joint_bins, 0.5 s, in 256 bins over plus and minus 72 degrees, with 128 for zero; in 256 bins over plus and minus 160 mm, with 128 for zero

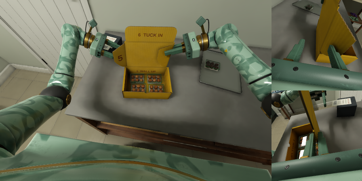R joints 65 30 -52 70 144 -84 -50, 572 -75 178, -8 92 -38, 100 7 -2, 8. L joints 46 14 0 70 124 -123 -33, 574 155 143, 2 -92 -38, -100 -3 0, 59. Torso joints 277. Base. Head 8 61. Camera 157 9 534, 48 7 -87, 14 -99 0

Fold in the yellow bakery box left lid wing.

128 128 128 128 128 128 128 16 125 120 128 136 119 132 131 80 128 128 128 128 128 128
